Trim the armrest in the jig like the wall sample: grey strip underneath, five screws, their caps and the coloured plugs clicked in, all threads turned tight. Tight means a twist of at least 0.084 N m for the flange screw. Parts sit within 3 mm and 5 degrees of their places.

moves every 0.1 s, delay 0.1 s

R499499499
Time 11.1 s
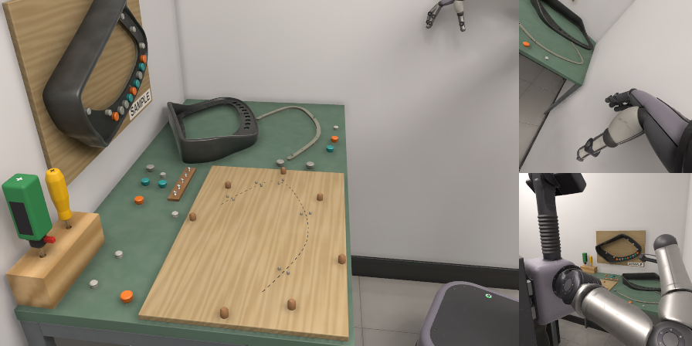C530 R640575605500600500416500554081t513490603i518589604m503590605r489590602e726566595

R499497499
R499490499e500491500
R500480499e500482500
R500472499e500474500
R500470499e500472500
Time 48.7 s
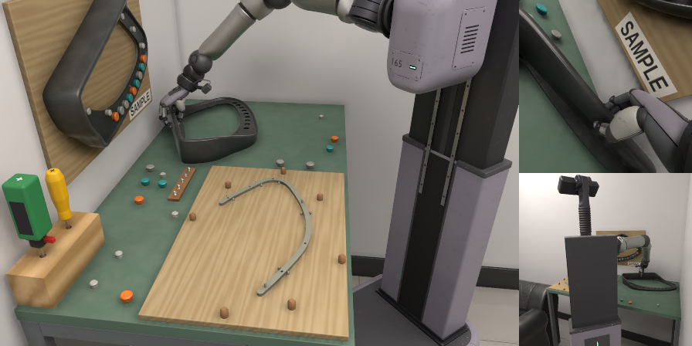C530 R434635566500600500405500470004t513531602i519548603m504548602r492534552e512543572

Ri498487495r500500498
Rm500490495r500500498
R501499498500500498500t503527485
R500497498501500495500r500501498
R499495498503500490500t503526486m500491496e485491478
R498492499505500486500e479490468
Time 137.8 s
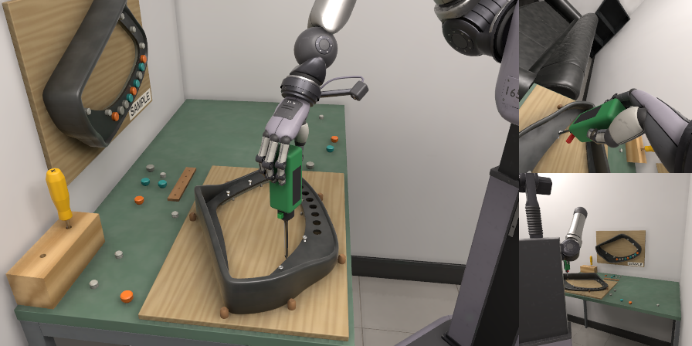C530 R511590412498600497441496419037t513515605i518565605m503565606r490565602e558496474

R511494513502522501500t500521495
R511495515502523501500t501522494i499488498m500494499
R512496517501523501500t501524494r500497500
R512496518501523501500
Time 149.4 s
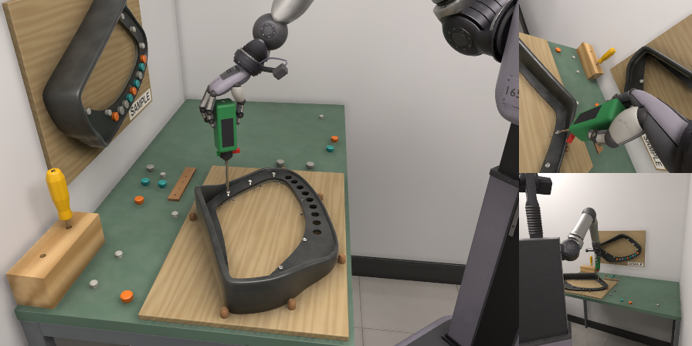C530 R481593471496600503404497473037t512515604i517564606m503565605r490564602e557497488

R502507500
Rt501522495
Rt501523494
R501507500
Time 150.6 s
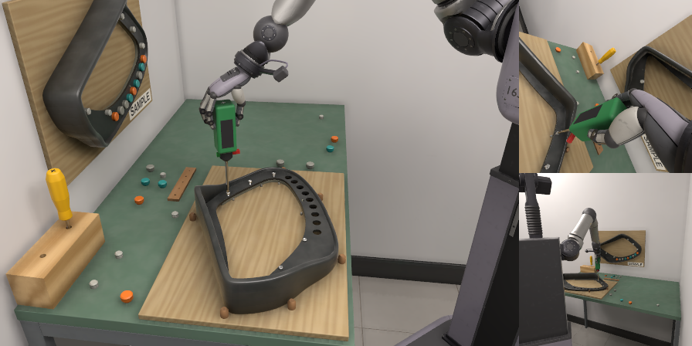C530 R481594471495600503404497473037t513516604i517564605m503566605r489564602e556498489

hold
hold
R501506500t501525493i500486497r501497500
hold
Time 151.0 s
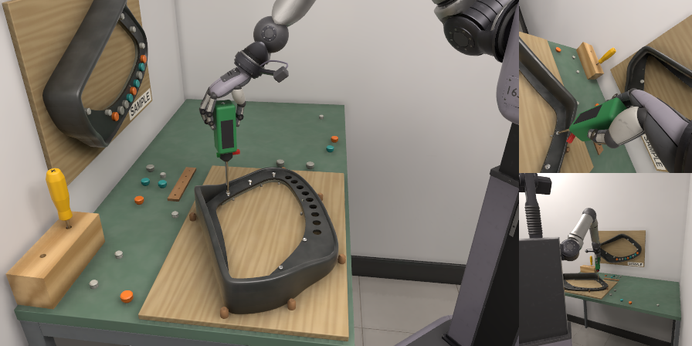C530 R481594471495600503404496473037t513516604i517564605m503565605r489564602e556498489

Rt501524494
hold
hold
hold
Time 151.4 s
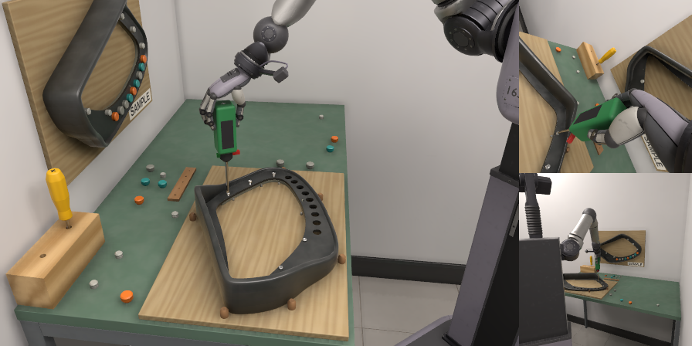C530 R481594471495600503404496473037t513515604i517564605m503565605r489564602e556498489

hold
hold
hold
hold
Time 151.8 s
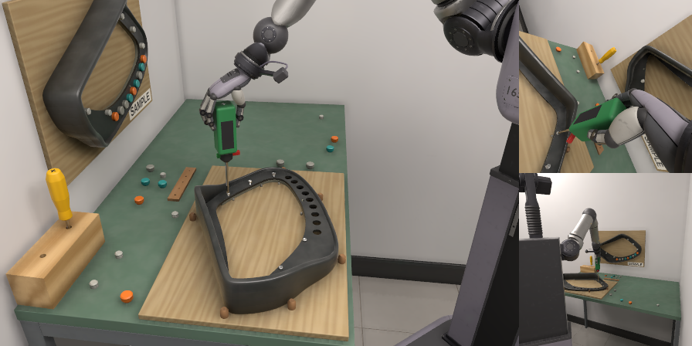C530 R481595471496600503404497473037t513515604i517564605m503565605r489564602e555499489

hold
hold
hold
hold
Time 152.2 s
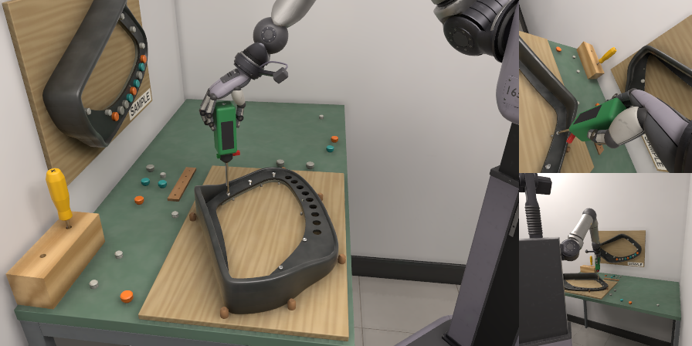C530 R481595471496600503404497473037t513515604i517564605m503565605r489564602e555499489

hold
hold
hold
hold
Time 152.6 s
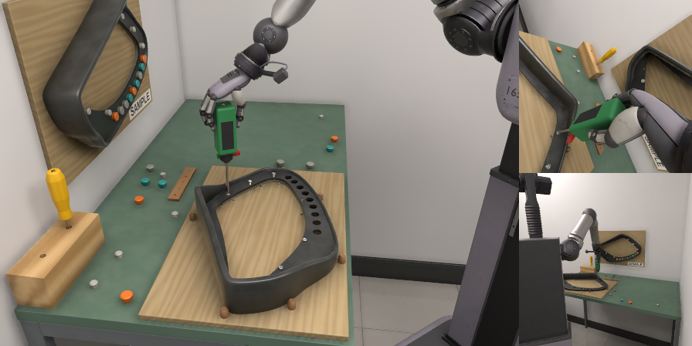C530 R481595471496600503404497473037t513515604i517564605m503565605r489564602e555499489

hold
hold
hold
hold
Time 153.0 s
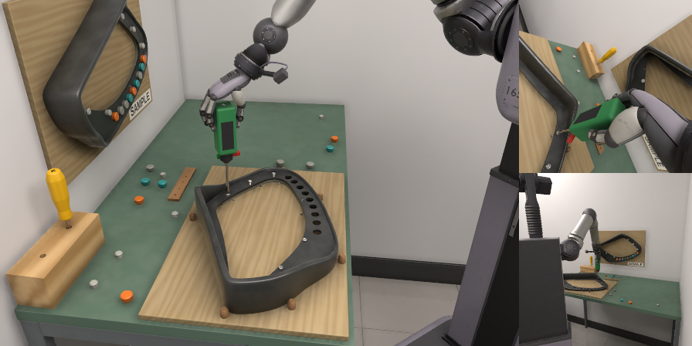C530 R481595471496600503404497473037t513515604i517564605m503565605r489564602e555499489

hold
hold
hold
hold
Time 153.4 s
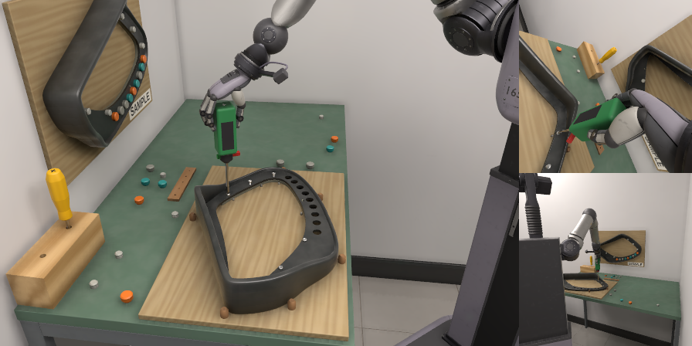C530 R481595471496600503404497473037t513515604i517564605m503565605r489564602e555499489

hold
hold
R501503500
hold
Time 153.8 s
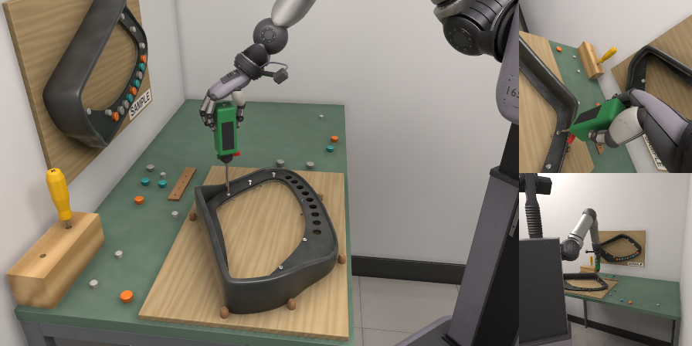C530 R481595471496600503404497473037t512515604i518564605m503565605r490564602e555499489

R501504501
Rt504525494i499488498m500493499r500497500
hold
R501503501t510526494r499496499
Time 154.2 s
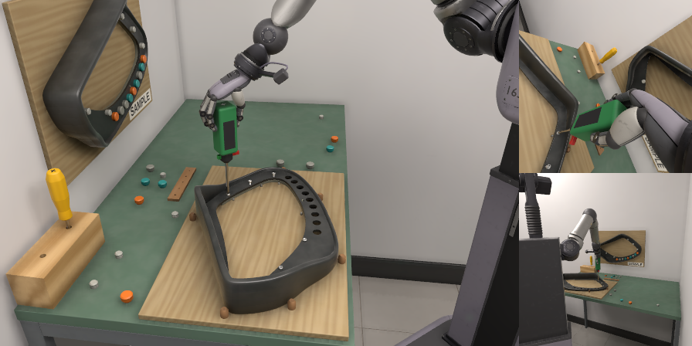C530 R481595471496600503404497472037t506515604i518562605m504566605r490566602e555499489

Rt513525494i499491499
Rt517524495i499492499
Rt520523495i498493499
Rt521522496r500498500
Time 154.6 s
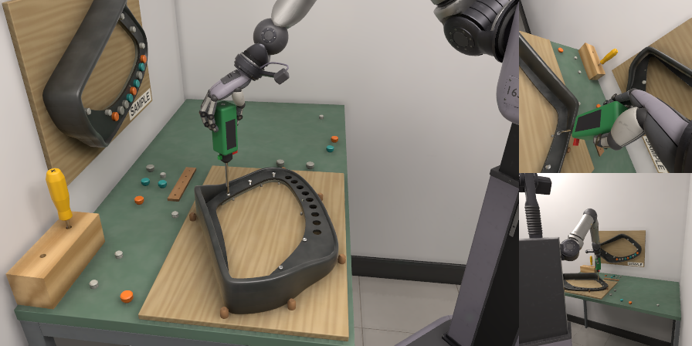C530 R481595471495600503404497471037t501515603i518561605m505568605r488564602e555499490

R501501501500501499500t520521496i498494498m497491498
R501498501500498499500t520520497i498494499
R501496501500493500500
R501495501500489500500t520521496
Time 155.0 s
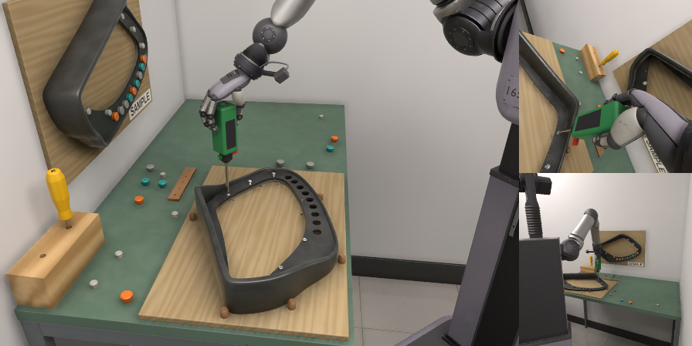C530 R481595471496600503405497468038t503515604i518562605m505568605r488564602e555499491

R501495501500485500500i498492498m498490498
R501495500500484500500
R502496500500483500500
R502495500500483501500t515524494i499490498r501498500
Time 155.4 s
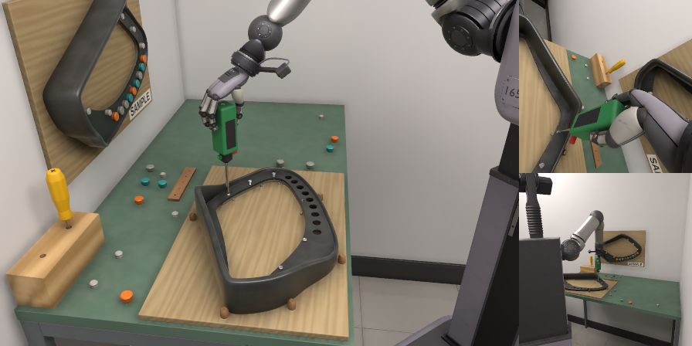C530 R481595472496600502413497451038t510514605i517563605m503567605r488562602e556502500

R502495499500483501500t514525493i499488498
R502496500500482501500t512526492i499487497
R502496499500482500500i499486497r501499500
R501497500500483500500t508524493i499485497e499515515
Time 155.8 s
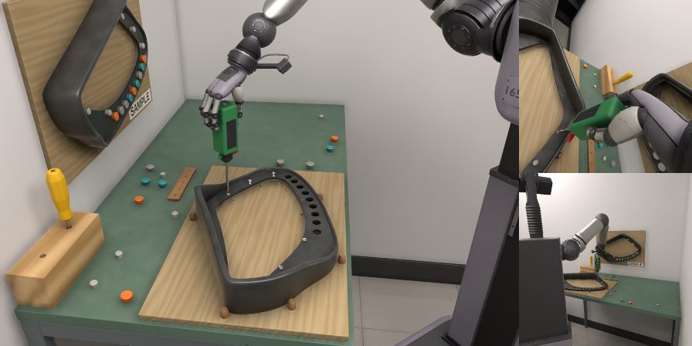C530 R481594472495600501426497433037t518516605i517565605m503566605r488559602e556507509

R501496500500485500500t504523493r501500500
R502495500500488500500
R502494499t498521495r501501501
R502495499500496501500t497519495
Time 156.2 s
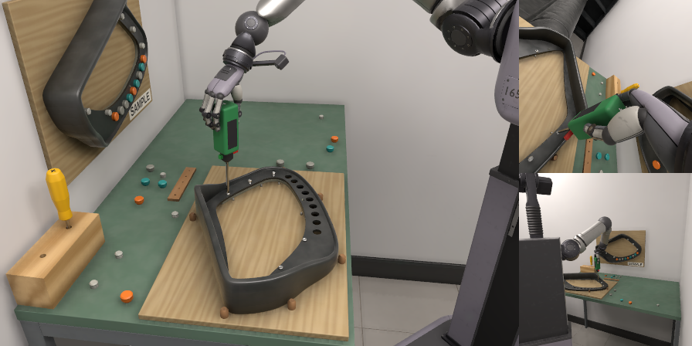C530 R481594472495600500439497421035t523517604i516566605m502565605r488557601e555512513

R502497499t495519495i500484497r501501501
R501498499500500500500t495518496m500494499r501502501
Rt494518496i500485498
Rt494518496
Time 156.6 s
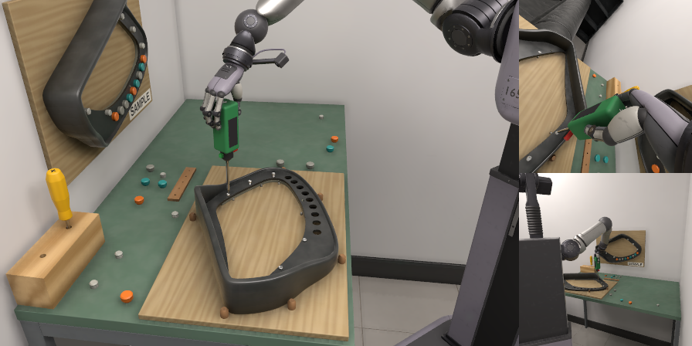C530 R481593472495600500440497420036t520516605i517565605m502565605r488557602e556513514

R502497500t495517496i500487498
R505491503500501500500
R508485506500503500500t498516496i500489497
R510484508500509500500t498515497i500489498r502499499
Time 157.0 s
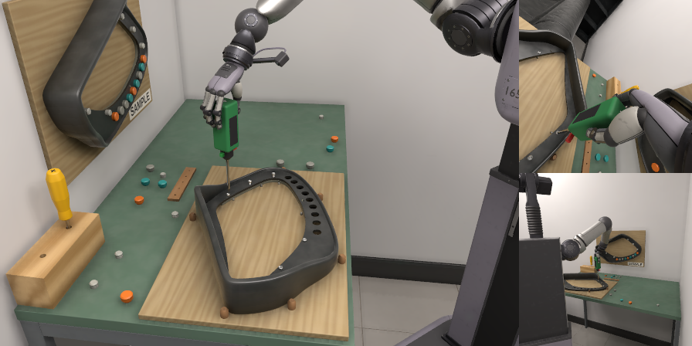C530 R482592472495600500439497420037t515515605i517565606m502566606r488559603e556512514

R511487509500516500500
R512491510500520500500t498521495i499488498
R512493511500522500500t499523494i499487497m500492498r501498499
R513495513500522500500t499524494
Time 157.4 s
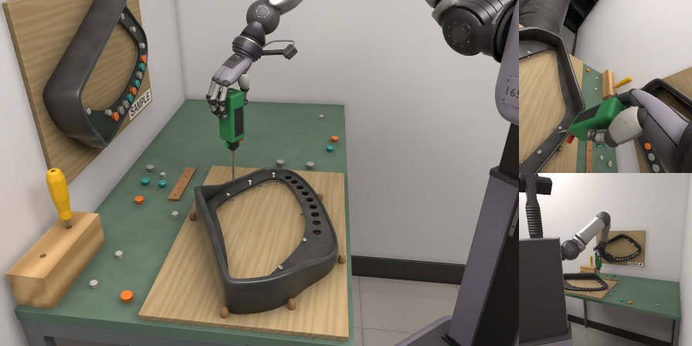C530 R485589476495600500427497432038t514515605i518564605m503566606r489559602e561505513

R514496513500523500500t499523494
R514497513500523500500r502498500
R513497512500522500500
R511498510500521500500
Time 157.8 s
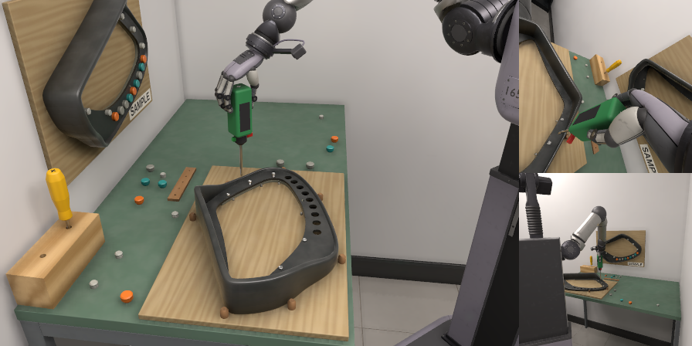C530 R489588480496600501411497454037t513515605i517564605m503566606r488559602e565497508

R509500508500518500500
R509504508500513500500
R509507507
R507507506
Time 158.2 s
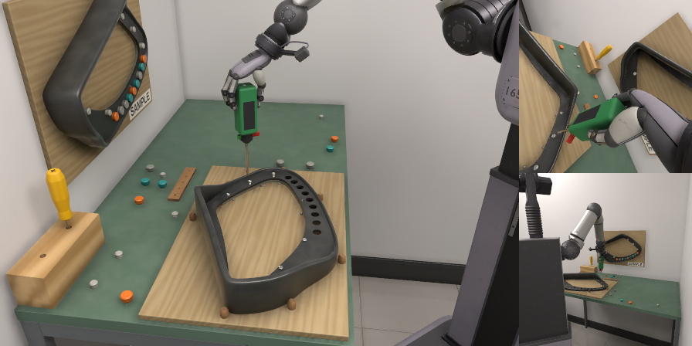C530 R492589484496600502404497472037t513515605i518564605m503566606r489559602e567493501

hold
hold
hold
hold
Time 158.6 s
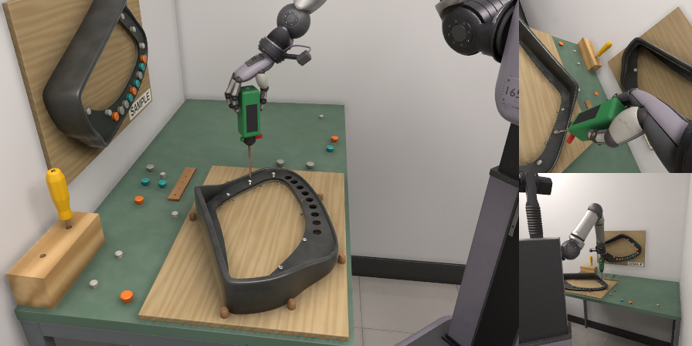C530 R493591485496600502404497473037t513515605i518564605m503566606r489559602e567493503

Rt499522495i499488498
hold
R500497499
hold
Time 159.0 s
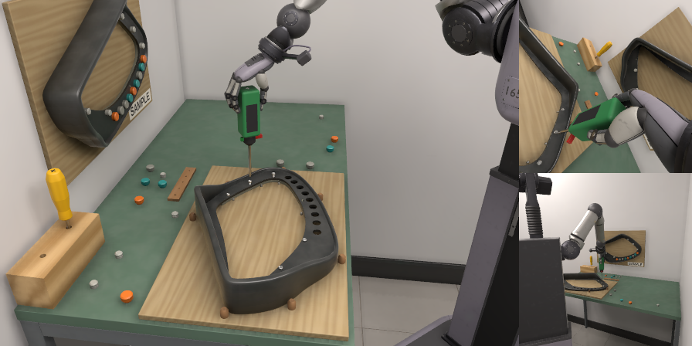C530 R493591485496600502404497473037t513515605i517564605m503566606r489560602e567493502

Rt500520495i499489498m500493498
hold
Rt500519495
Rt500521495
Rt500522494i499488497m500492498
R501500499t500524494i499487497r502497499
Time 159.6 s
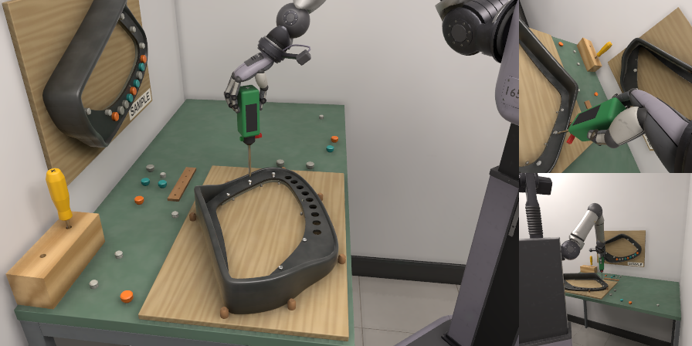C530 R493590485496600502404497473038t513515605i517564605m503566606r489560602e567493502

R501502497
R501503497
R501503497
R501503498
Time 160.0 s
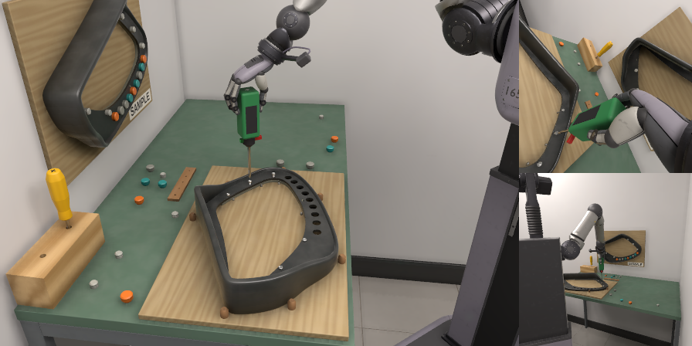C530 R493592484496600502404497473037t512515605i517564605m503566606r489560602e566494502

R501502498
R501502499
R501501499
R501503499
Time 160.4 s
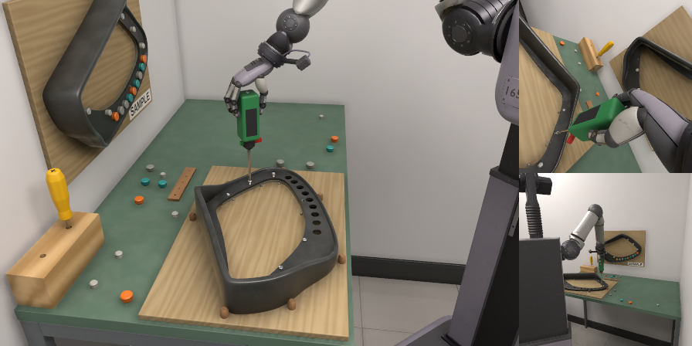C530 R493593484496600502404497473037t512515605i517564605m503566606r489560602e565494502

R501505499
R502507499t500522494i500488498
R502508500
R501508500
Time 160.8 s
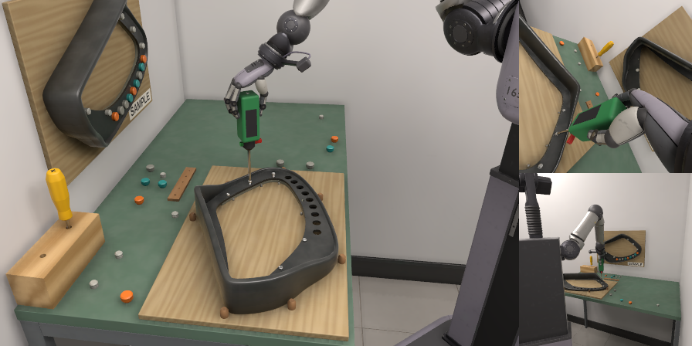C530 R493593484495600502404496473037t512515604i517563605m503566605r489559602e564495503

R501508500t501525493i499487497r502498500
Rt501526493i499486497m500491498
hold
Rr502497499
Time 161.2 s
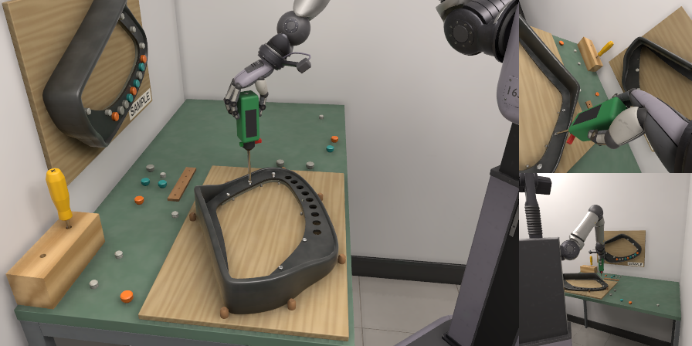C530 R493594484495600502404496473037t512515604i518564605m503566605r489560602e564496503

hold
R502507499
R502507499
hold
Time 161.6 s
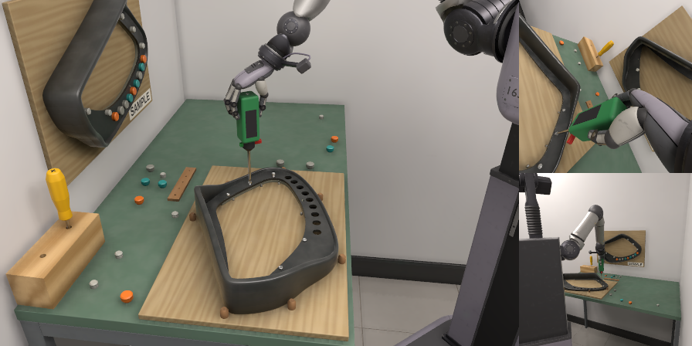C530 R493594484495600502404496473037t512515604i518564605m503566605r489560602e564496503

Rt502525494r502498500
hold
hold
hold
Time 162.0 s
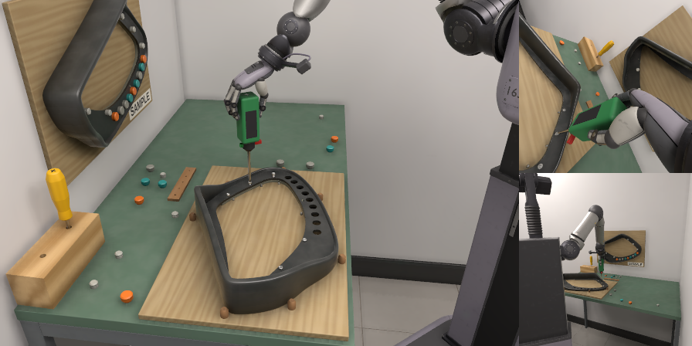C530 R493594484495600502404496473037t512515604i518564605m504566605r489560602e564496503

R501506499
Rt502524494i499487497m499491498
R501506499
hold
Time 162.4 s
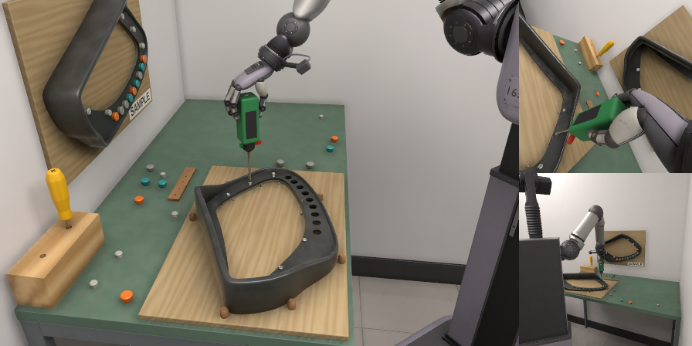C530 R493595484495600502404496473037t512515604i518564605m503566605r489560602e564496503

R502506500
hold
hold
R502506499
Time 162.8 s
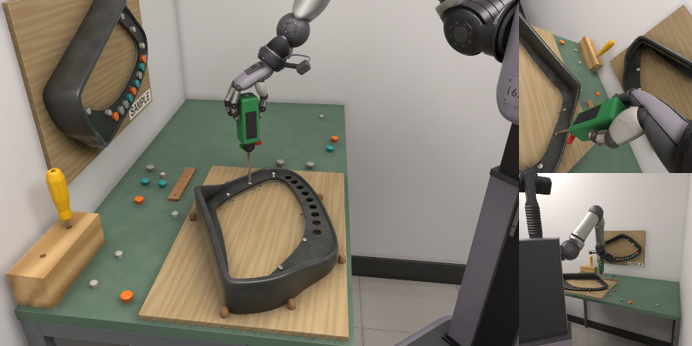C530 R493595484495600502404496473037t512515604i518564605m503566605r489560602e564496503

hold
Rt503525494
hold
hold
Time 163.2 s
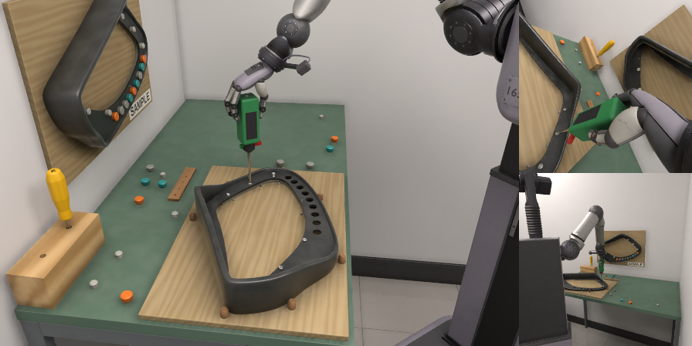C530 R493595484495600502404496473037t513515604i518564605m503566605r489560602e563496503

hold
hold
hold
hold
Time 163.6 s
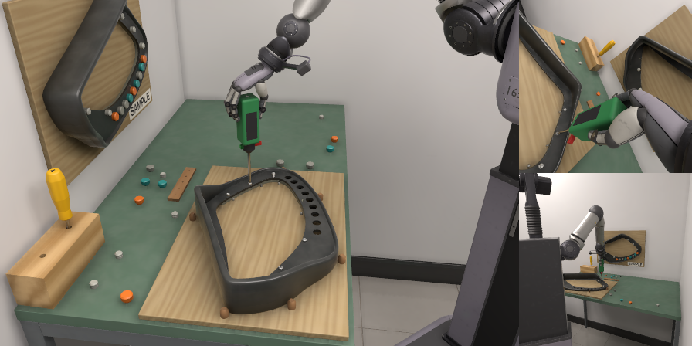C530 R493595484495600502404496473037t511515604i518563605m503566605r489561602e563496503

hold
Rt508526493r501496499
hold
Rt516526494i498491499r501496499
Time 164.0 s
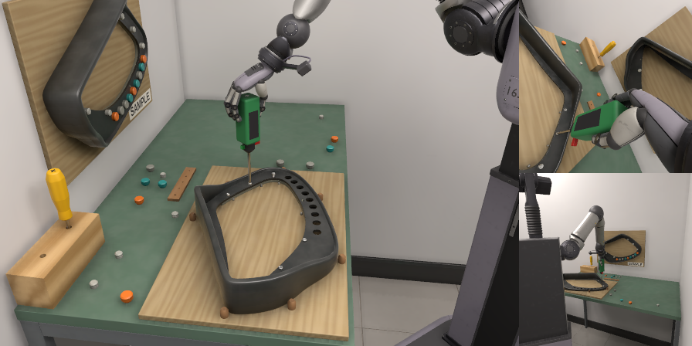C530 R493595484495600502404496471037t502514603i518561604m504567605r490563602e563496504

Rt520526494i498493499
Rt521525494
Rt521524495i498494499r500497499
R501504500500503499500t520523495m497491498
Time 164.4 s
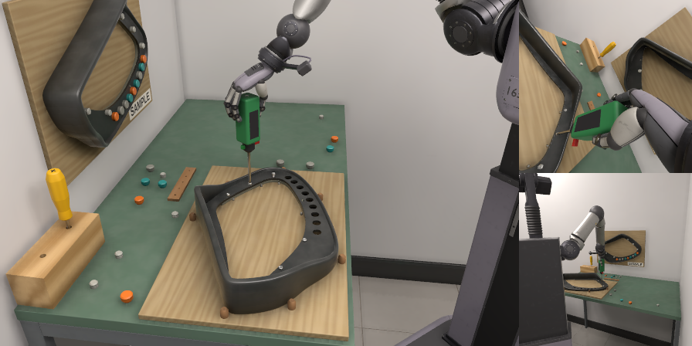C530 R493595484495600502404496471037t503514603i518561605m504567605r490563602e564497504

Rt519522496
Rt519521496i498495499r500498500
R501501501500499499500
R501497501500495499500
R501496501500490499500t519522496
R501496501500487500500
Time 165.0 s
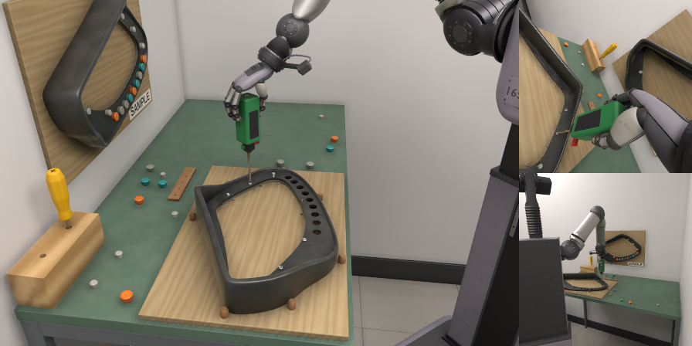C530 R493595484495600502405496468038t504514604i517561605m503567605r489563602e564497506

R502496500500485500500t518524495i499492499r500497499
R502496500501484500500
R502496499501484500500t515524494i499490498e502511517
R501496499500483501500t513523494e500509512
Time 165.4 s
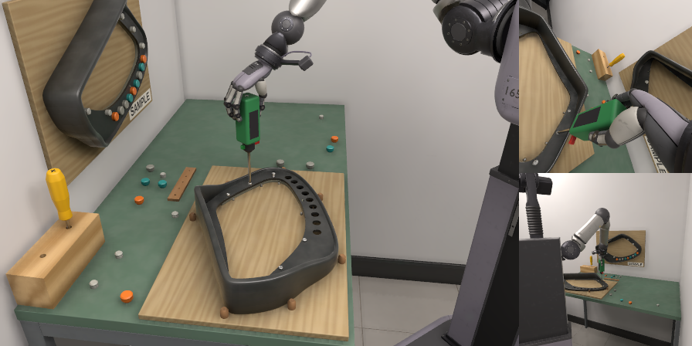C530 R493595484496600501413497451038t511514605i517563605m502567605r488561602e566501514

R501496498500482501500e499508509
R501496499500482501500e498508507
R502496499500482501500i499487498m501492499r501500500e498509507
R502496500500483500500t504522494i500486497e498509507
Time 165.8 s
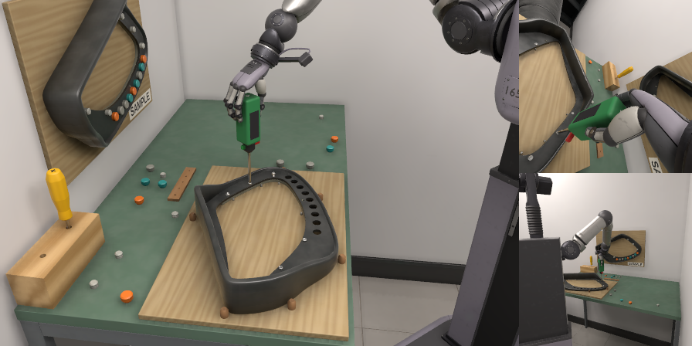C530 R493595484496600500425497433037t518516605i517565605m502566605r488559601e566504518

R502495500500486500500t501521494i500485497r501501501e498507505
R501494500500490500500t498520495r501501501e499505503
R502496499500494500500t496518495m500493498e499503501
R501497499t495518496r501500500e499501500
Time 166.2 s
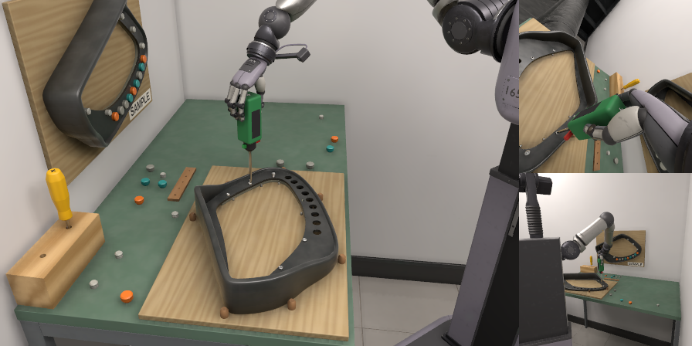C530 R493594484496600499438497421036t522517604i517566605m502565606r489557601e565506520

Rt495517496i500486498
Rt495518496m501493498
Rt495518496
hold
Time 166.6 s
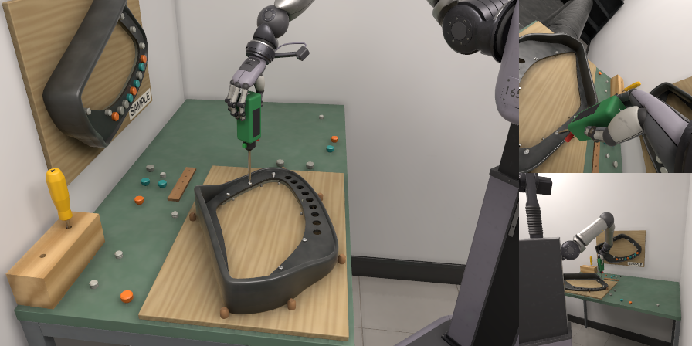C530 R493593484496600499440497420037t519516605i517565606m502565605r489557602e565506519

R505494502t496518496i500488498e502492494
R512486507e507478483
R523482514499500499500e512467473
R534483521498500499500t497517496i499489498m500493498r501499500e515465468
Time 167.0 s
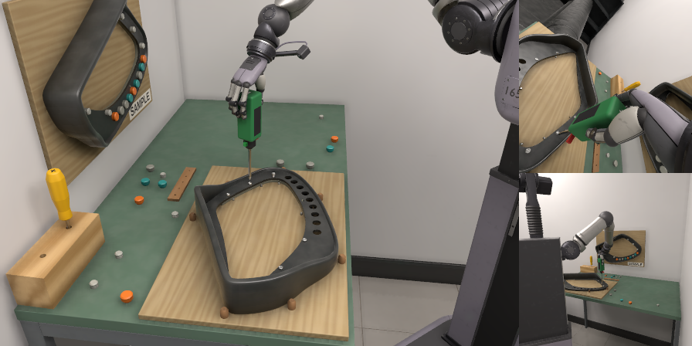C530 R494592485496600499440497420037t515515605i517564606m503566606r489558602e566504518

R536491523498501499500e513473474
R529500520e508485485
R518506513t499519495e502495495
Rt499521495i500489498e499500499
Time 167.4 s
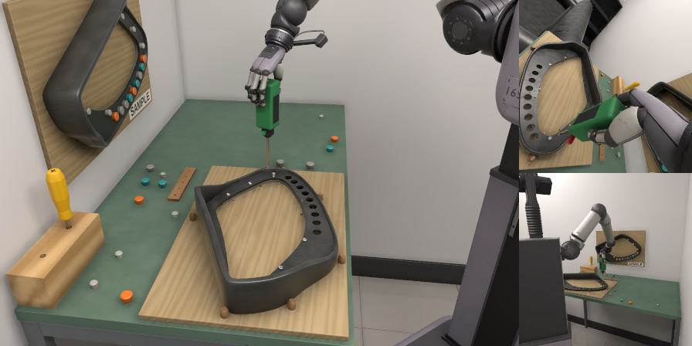C530 R505589492497600497440496420038t513514605i517564606m503566605r489559602e570494509

Rt499522494m500492498
Rt499524494i500487497
Rt500524494
hold
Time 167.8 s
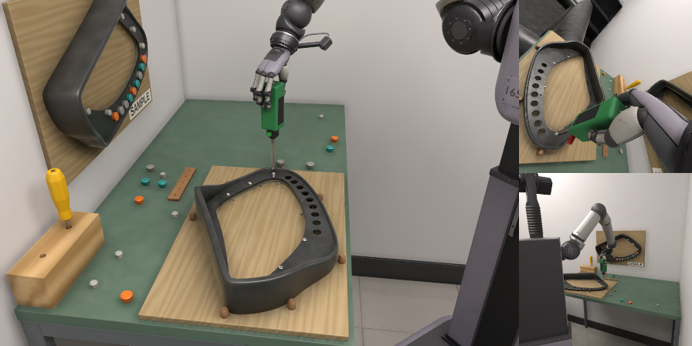C530 R507591494497600497440496420037t513515605i518564606m503566605r489559602e570494509

Rt500522494
R502500498500500501500
R503502497t500522495i499489498e499501501
R504503497e498501499
R503503498e496501496
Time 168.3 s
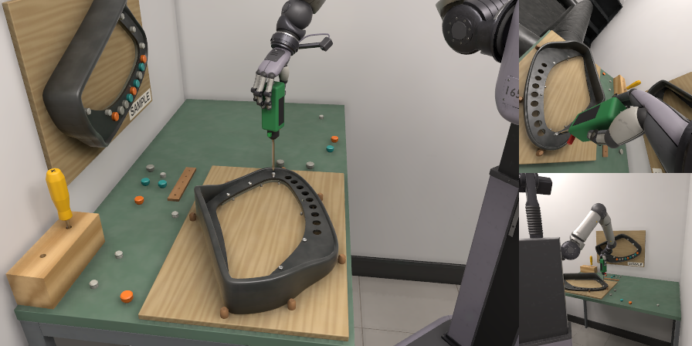C530 R507591494497600497440496420038t512515605i518563605m503566605r489559602e570494510

R502502498e495501495
R501502498t500521495e495501494
R501502499e494501495
R501504499t501520495e494502495
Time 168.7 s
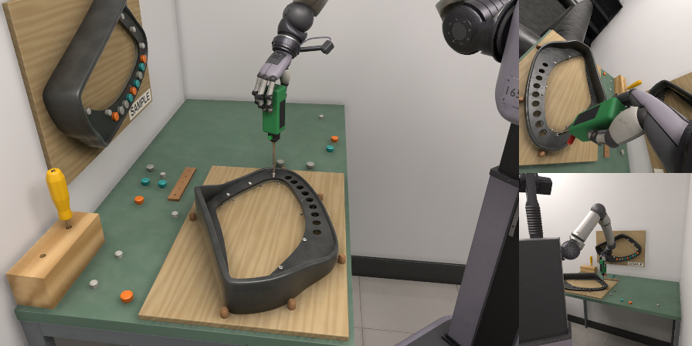C530 R508593493497600497440496420038t512515605i517564605m503566605r489559602e569494508

R501505499e493503496
R501508499t501521495e492504497
R501508500500500500500t501524494i499488497e492504497
Rt501526493i499487497m500491498e493504496
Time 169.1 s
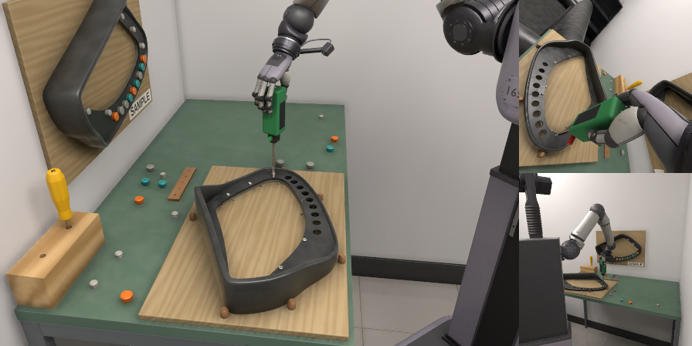C530 R508594493496600497440495420038t513515604i517564605m503566605r489559602e568494506

Ri499486497e493503495
R500507500t501527492e493503494
Ri500485497e493503494
R501507499e493503494
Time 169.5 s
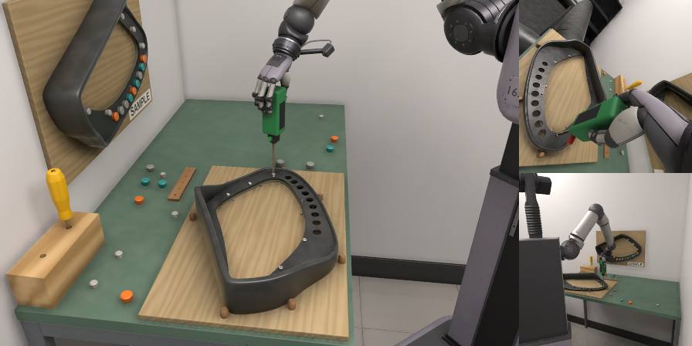C530 R508594493495600497440495420037t513515604i517564605m503566605r489559602e566494504

R501507500t501526493m500490498e493503494
Re493503493
hold
Rt501524494i499486497m500491498e493503493
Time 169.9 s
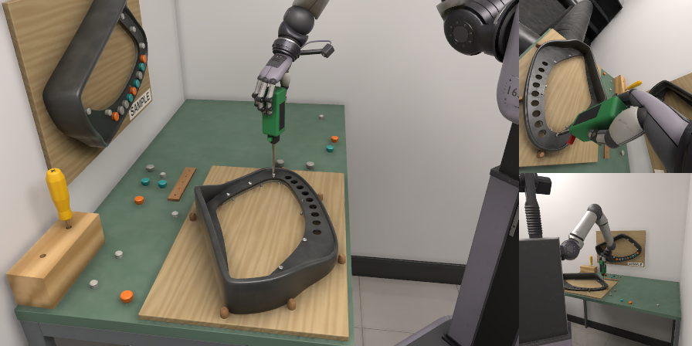C530 R508594493495600497440495420037t512515604i518564605m503566605r489559602e565494501

R501506500
Re493503492
hold
R501506500
